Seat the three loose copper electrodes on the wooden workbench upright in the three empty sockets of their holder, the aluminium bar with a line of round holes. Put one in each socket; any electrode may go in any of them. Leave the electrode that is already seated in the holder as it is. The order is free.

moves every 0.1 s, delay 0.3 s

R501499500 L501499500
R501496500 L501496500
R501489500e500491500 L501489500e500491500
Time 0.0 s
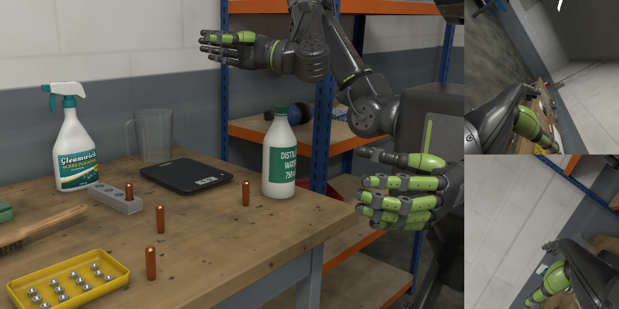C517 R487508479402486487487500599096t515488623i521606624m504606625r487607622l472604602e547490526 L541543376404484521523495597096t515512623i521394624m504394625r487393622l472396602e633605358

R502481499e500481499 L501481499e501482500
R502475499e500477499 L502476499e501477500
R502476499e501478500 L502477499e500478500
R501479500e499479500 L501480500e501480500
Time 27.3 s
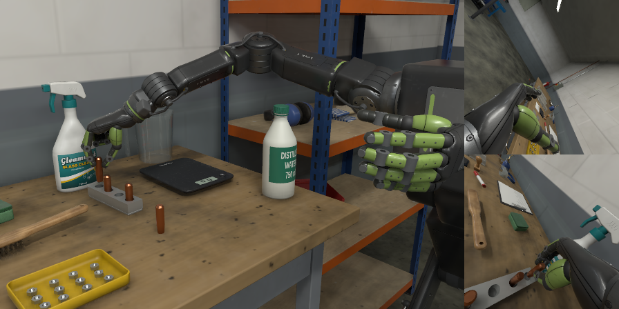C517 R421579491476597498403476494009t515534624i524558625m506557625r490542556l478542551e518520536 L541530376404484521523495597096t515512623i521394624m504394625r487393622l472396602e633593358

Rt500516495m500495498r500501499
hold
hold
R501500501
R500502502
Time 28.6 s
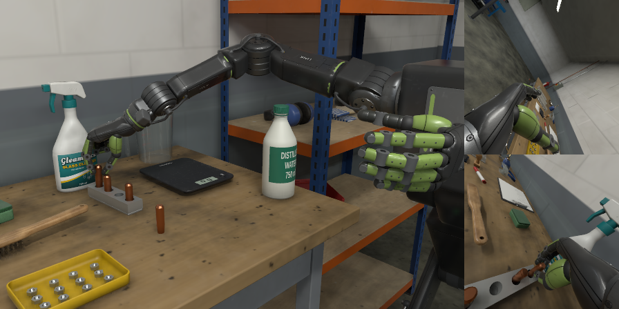C517 R421585491476597498403476494009t515535624i524558625m506558625r490543556l478542551e517521535 L541530376404484521523495597096t515512623i521394624m504394625r487393622l472396602e633593358

hold
hold
hold
R502498500
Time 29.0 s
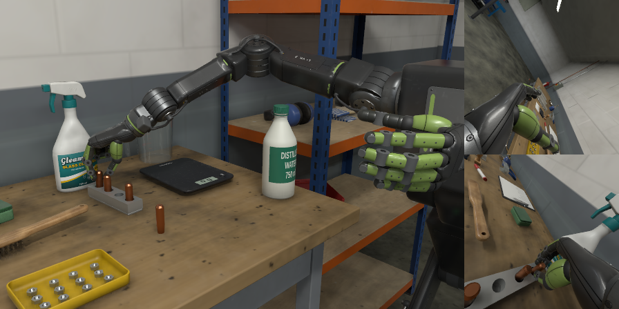C517 R421588491476597498403476494009t515535624i524558625m506558625r490543556l478542551e517522534 L541530376404484521523495597096t515512623i521394624m504394625r487393622l472396602e633593358

Rt501512496i499494498m500495498
Rt500504499i500498499m500498499
Rt500499500i500501500m500501500
Rt500497500i500503500m500503500
Rt500495500i500505500m500505500
Rt500494500i500507500m500507500r500500503l500500503
Rt500496500i500505500r500499503l500499503
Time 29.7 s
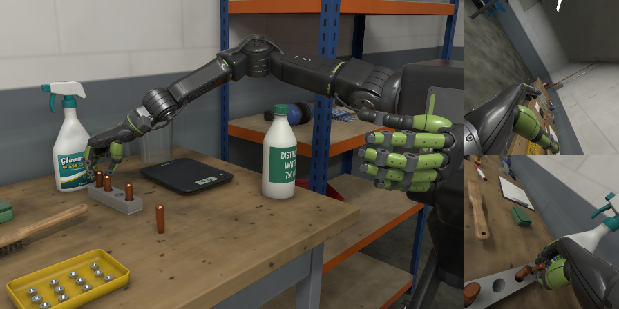C517 R421588491476597498403476494011t515533624i524559625m506559625r490543556l478542551e517522534 L541530376404484521523495597096t515512623i521394624m504394625r487393622l472396602e633593358

Rr500498507l501498506
Rr500499504
R501494500r500500504l500500503
R502487500t501494500i500506500m500506500r500500502l500500502
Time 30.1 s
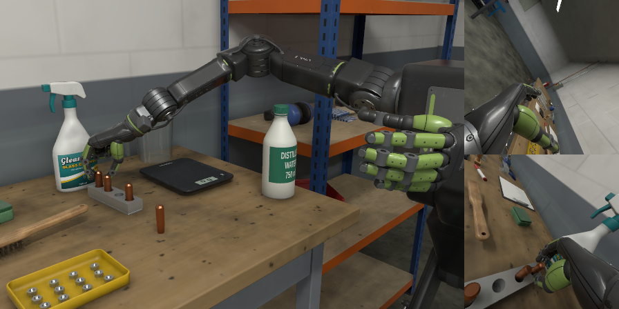C517 R421588491476597498403476494023t514528624i524566625m506566625r490542558l478541553e517522534 L541530376404484521522495597096t515512623i521394624m504394625r487393622l472396602e633593358

R502477499r500500502l500500502e503496503
R505472496r500500502e504495504
R516470485500501500500t500498500r500500502e506495506
R528474474500501501500l500499501e506492505
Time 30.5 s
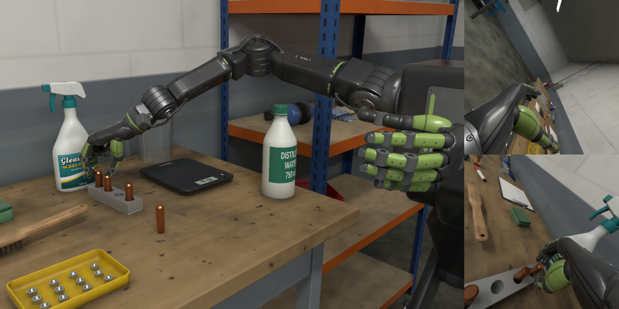C517 R421585491476597498403476494026t515526624i524568625m506568625r490541563l478540558e517521535 L541530376404484521523495597096t515512623i521394624m504394625r487393622l472396602e633593358

R536482466500502502500r500499501e505490502
R539490463501502502500e501489496
R539496462501502502500
R539499463500502502500
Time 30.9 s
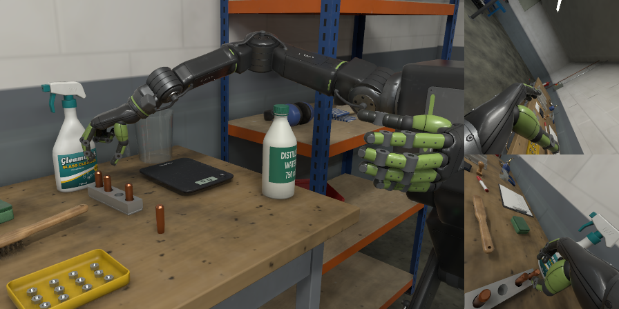C517 R426574485475597498403475495036t515522624i524572625m506573625r490541566l478539559e520519537 L541530376404484522523495597096t515512623i521394624m504394625r487393622l472396602e633593358

R539499463499502502500
R539499463500502502500
R539500462500502502500
R538502463500502501500
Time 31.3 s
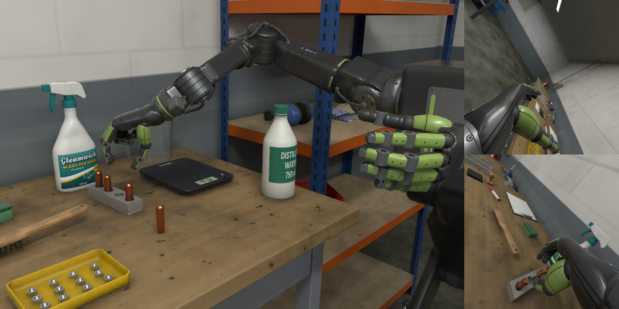C517 R442572469472596499404472498036t515521624i524573625m506573625r490540566l478539560e519514534 L541530376404484521522495597096t515512623i521394624m504394625r487393622l472396602e633593358

R533506468500501501500
R526510476e492494473
R516510486e494501483
R507508495
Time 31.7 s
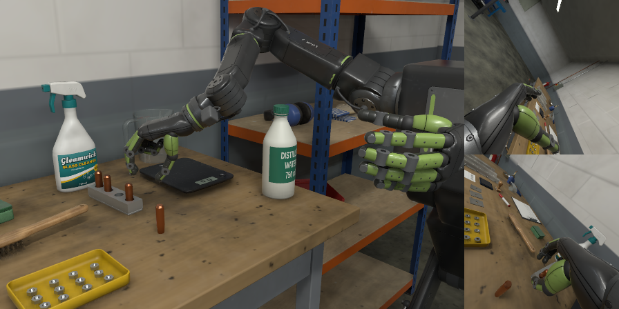C517 R458573453469595500405469501036t515521624i524573625m506573625r490540566l478539560e516505521 L541530376404484521522495597096t515512623i521394624m504394625r487393622l472396602e633593358

hold
hold
hold
hold
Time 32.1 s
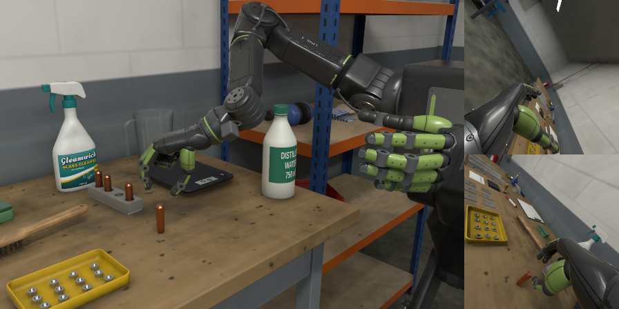C517 R465577446468595500405468501036t515521624i524573625m506573625r490540566l478539560e514504513 L541531376404484521522495597096t515512623i521394624m504394625r487393622l472396602e633593358

R501499499
hold
hold
hold
R501501500
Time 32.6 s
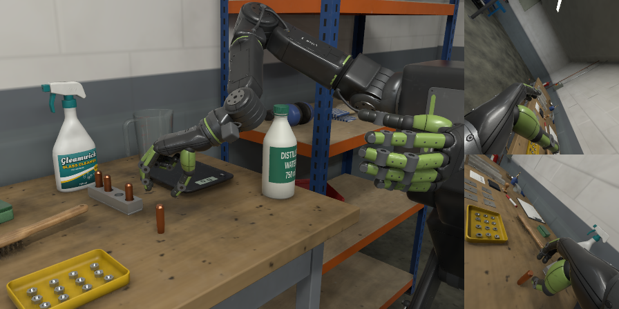C517 R465578446468595500405468501036t515521624i524573625m506573625r490540566l478539560e514504513 L541530376404484521523495597096t515512623i521394624m504394625r487393622l472396602e633593358

R501505500t500504500i500496500m500496500
R500511499
R499516499t500501500i500501500m501500500
R500519499t500505499i499499500m500498499r500500499l501501499
R501518500t500499500i500501500m500499500r499500500l501500500
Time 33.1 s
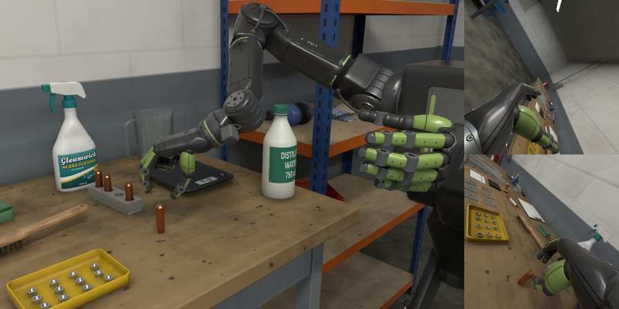C517 R465579446468595500405468501035t515522624i524572625m506572625r490540566l478539560e513504512 L541530376404484521523495597096t515512623i521394624m504394625r487393622l472396602e633593358

R501513500t500505499i499497500m500496499r500500499l501500499
R501508500t501509498i499495499m500495499r500500497l500500497
Rt501514497i499493499m500493498l501500497
Rt499496501i501502501m500502501r500500501l500500501
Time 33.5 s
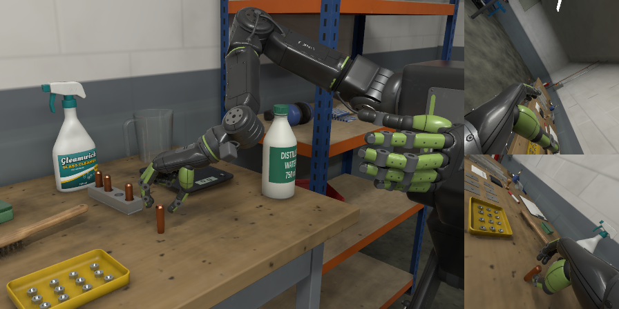C517 R465587445469595500405469501028t515526624i524570625m506569625r490540566l479539559e511507509 L541530376404484521522495597096t515512623i521394624m504394625r487393622l472396602e633593358

Ri501503501r500500502l500500502
Rt499492502i501492501m500503501r500500503l500500502
Rt500502500i500498500m500498500r500500501
Rt501511498i499496499m500494499r500501498l500500498
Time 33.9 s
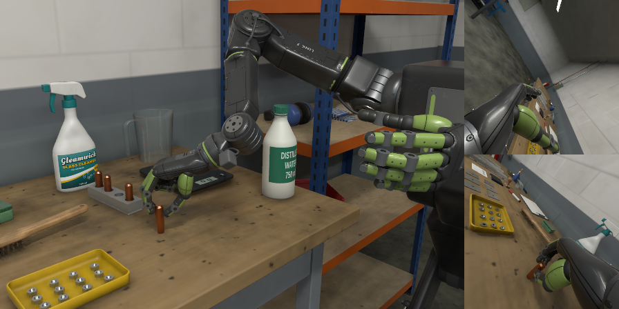C517 R465589445469595500405469501015t516534622i523565625m506564624r490540563l479539557e510508508 L541530376404484521523495597096t515512623i521394624m504394625r487393622l472396602e633593358

Rt500505500i500495499m500490500r500501500l500500501
Rt500502501i500495500m500496501r500500501l500500501
Rt500495501m500502500
Rt500502499i500501500m500499499
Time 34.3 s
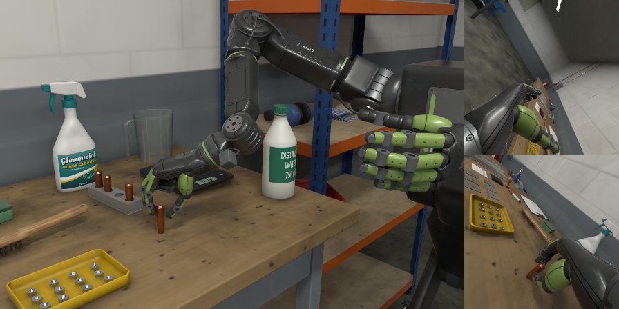C517 R465589445469595500405469501018t515531624i524563625m506565625r490540565l479539559e510508508 L541530376404484521523495597096t515512623i521394624m504394625r487393622l472396602e633593358

Rt501508498i499497499m500495498r500500498l500500498
Rt501513497i499495498m500491498r500500497l501500497
Rt500509498i499496499m500494499r500500497
Rt500509497i499496499m499494498r500500497l501501497
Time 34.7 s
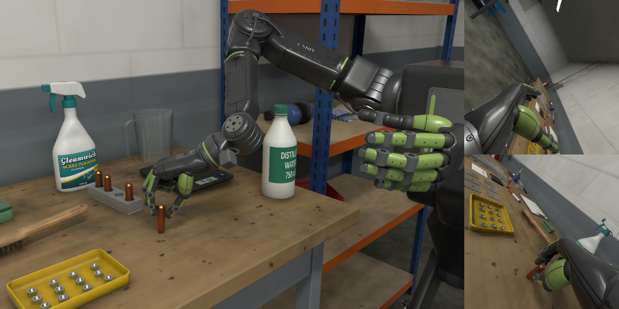C517 R465589445469595500405469501015t515531624i524559625m506562625r490540566l479539560e510508508 L541530376404484521523495597096t515512623i521394624m504394625r487393622l472396602e633593358

Rr500500497
Rr500500497l501500498
Rt500510497i500495498m500493497r500500497l500500498
hold
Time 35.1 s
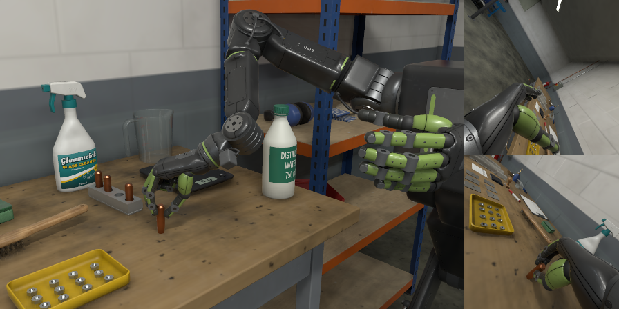C517 R465589445469595500405469501010t516534624i523558625m506560626r490540563l479539557e510508508 L541530376404484521523495597096t515512623i521394624m504394625r487393622l472396602e633593358

R502496500r500501497l500500498
R502491500
R501483501i499498499l500501498
R500474501
